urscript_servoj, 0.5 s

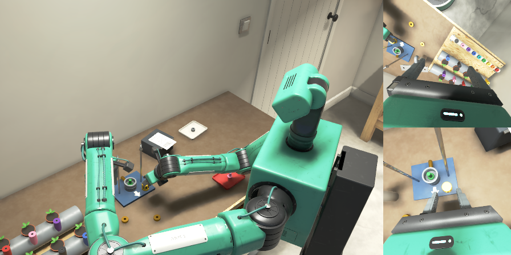R joints 28 15 -48 101 -3 -96 -112, 605 -109 85, 53 -23 -82, -40 -92 0, 47. L joints 91 47 -82 102 92 -98 55, 585 242 350, 0 0 -100, 0 100 0, 110. Torso joints 721. Base. Camera 14 989 1346, 28 -74 -61, -91 -41 7
servoj([0.4816, 0.2591, -0.8319, 1.7618, -0.0461, -1.6774, -1.9472]) # right
rq_move(146) # right
servoj([1.5827, 0.8261, -1.4303, 1.7886, 1.6103, -1.7140, 0.9661]) # left
rq_move(0) # left
set_torso([0.721])
set_base([0.000, 0.000, 0.0000])

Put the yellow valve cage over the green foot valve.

servoj([0.4882, 0.2596, -0.8366, 1.6788, -0.0467, -1.6046, -1.9455]) # right
set_base([0.000, 0.000, -0.0004])
